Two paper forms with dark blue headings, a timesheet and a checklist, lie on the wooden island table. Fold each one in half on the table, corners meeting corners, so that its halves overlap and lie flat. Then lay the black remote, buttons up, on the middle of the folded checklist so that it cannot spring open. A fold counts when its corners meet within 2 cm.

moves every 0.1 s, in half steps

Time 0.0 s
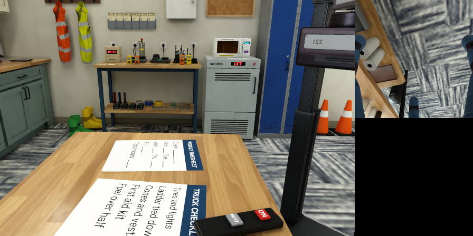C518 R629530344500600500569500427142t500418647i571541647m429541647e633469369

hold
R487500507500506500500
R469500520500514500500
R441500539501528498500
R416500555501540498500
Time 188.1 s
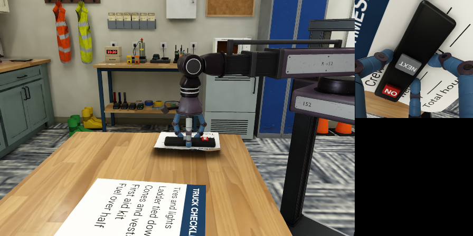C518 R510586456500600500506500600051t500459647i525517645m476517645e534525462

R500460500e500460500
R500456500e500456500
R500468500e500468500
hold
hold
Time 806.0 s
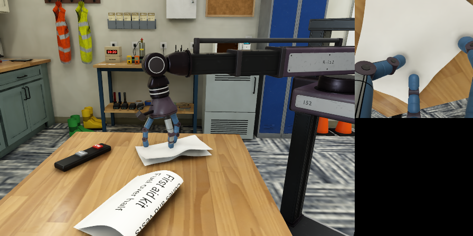C518 R494584443516599497468508594066t500477647i567538646m480511647e507524452

hold
hold
hold
hold
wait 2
R498502499
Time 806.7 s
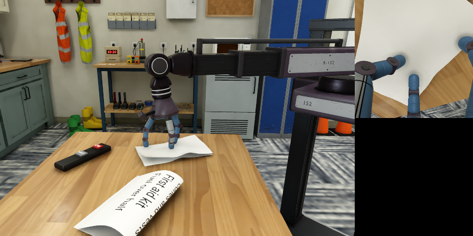C518 R494585443514599497468507594066t500477647i567538646m480511647e509524452

hold
hold
R496500500
hold
hold
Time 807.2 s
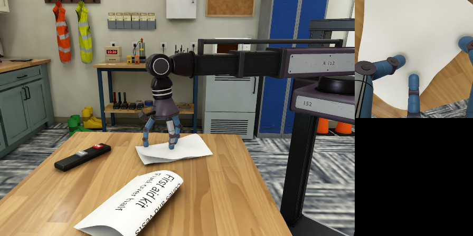C518 R494585443512599497468506594066t500477647i567538646m480511647e510524452

hold
hold
R496500498
hold
hold
R496500500
hold
hold
R496502500
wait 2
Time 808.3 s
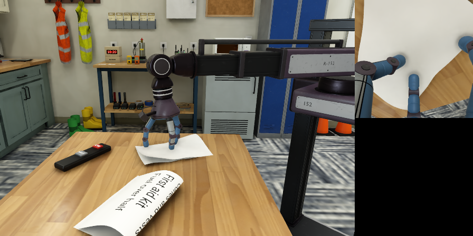C518 R494585443511599497468506594066t500477647i567538646m480511647e510525452

hold
hold
R494502499
hold
R494502499
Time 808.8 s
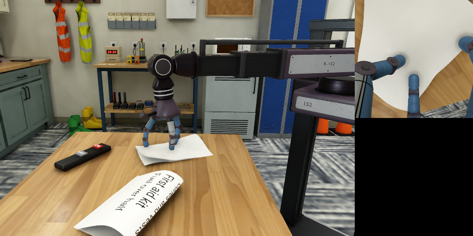C518 R494586443510599498468505594066t500477647i567538645m480511647e511525452

R494502499
hold
R496504500500500500500
hold
hold
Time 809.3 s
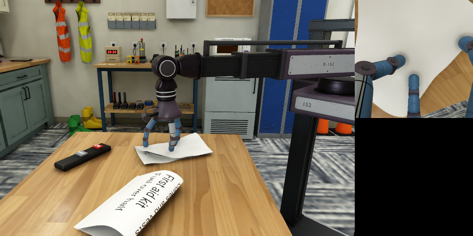C518 R494587444505600499467503594066t500477647i567538646m480511647e515525451

hold
hold
hold
R496500498
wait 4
R496494498
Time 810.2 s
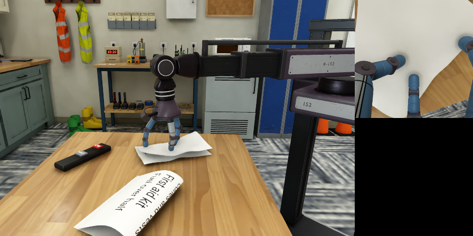C518 R494586444506600498467504594066t500477647i567538646m480511647e513525451

R496482498e484480501
R498462499e484464501
R500446500e488452501
R500440500e493444501
R500446500e496446500
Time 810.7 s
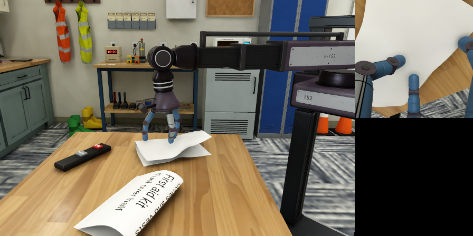C518 R493579443509600498468505594066t500477647i567538647m480511647e512517452

R500462500e498462499
hold
hold
hold
hold
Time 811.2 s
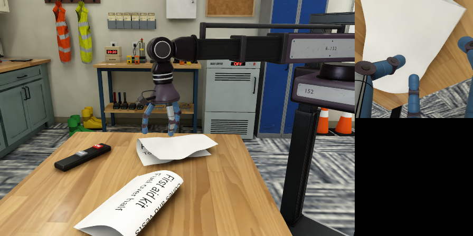C518 R493574443510600498468505594066t500477647i567538647m480511647e512513452

hold
hold
hold
hold
hold
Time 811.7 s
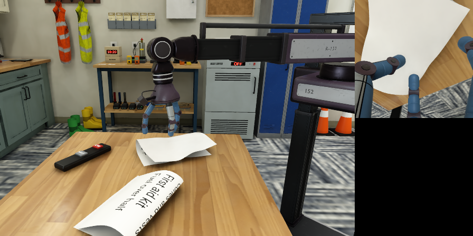C518 R493574443510600498468505594066t500477647i567538647m480511647e512513452

Rt500486500m491505500
Rt500477504m484509504
Rt500477503m484509503
Rt500477500m484509502
Rt500476498m484509501
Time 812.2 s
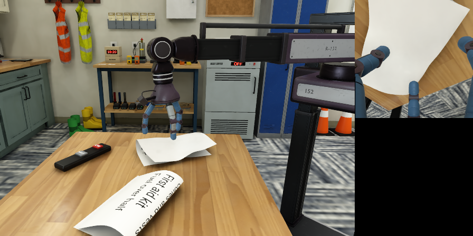C518 R493574443510600498468505594100t500447649i567538647m462522650e512513452

Rt500477497m484509500
Rt500484498m484510499
Rm484510497
Rm485509497
Rm489506497
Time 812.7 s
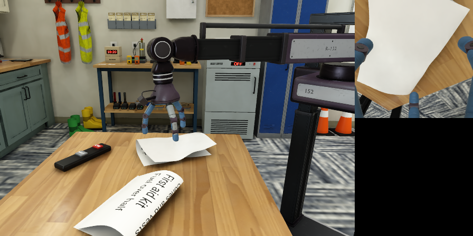C518 R493574443510600498468505594131t500428647i567538647m438536648e512513452

Rt500501500
hold
hold
R506498492492496498500t500501500
R510498485484494496500
R516496479478490495500
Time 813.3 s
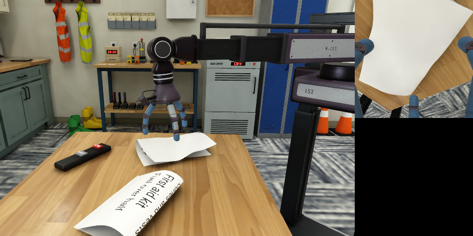C518 R494574442511599494466509594133t500429647i567538647m434538647e512513452

R516494479475490496500
R516492479475490496500
R516490479475490496500
R517488477475490496500
R516486479474492498500
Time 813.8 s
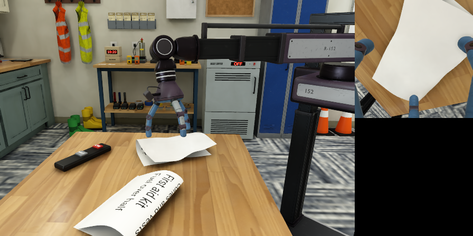C518 R498572437514596477459527587133t500429647i567538647m434538647e513513457

R512490486
R506494494491498500500
hold
hold
hold
R500504500
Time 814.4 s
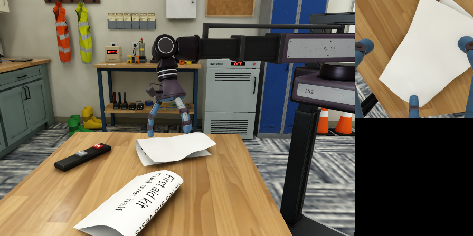C518 R499570435515594469458534584133t500429647i567538647m434538647e514513459

R500518500e498518499
R500532500e498532499
R500542500e498542499
R500536500e498536499
R500522500e498522499
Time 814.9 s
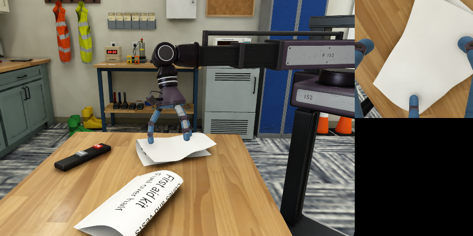C518 R499577435515594469458534584133t500429647i567538647m434538647e514519459

hold
hold
hold
R498500504
R496500507500502500500
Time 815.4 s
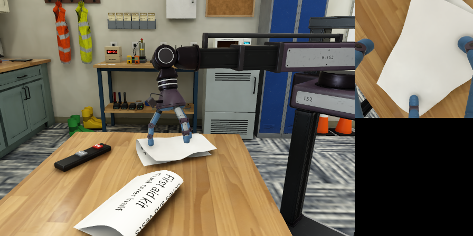C518 R499578435515594469458534584133t500429647i567538647m434538647e514520459

R493500512
R493500517500504500500
R492500519500504500500
R492500519500504500500
R491500518500504500500
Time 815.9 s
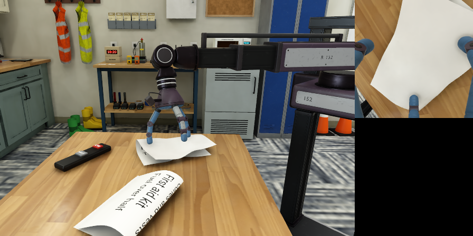C518 R498578438515594469460534585133t500429647i567538647m434538647e513520462

R491500518500504500500
R491500518500506500500
R492500519
R494500515500504500500
R496500512
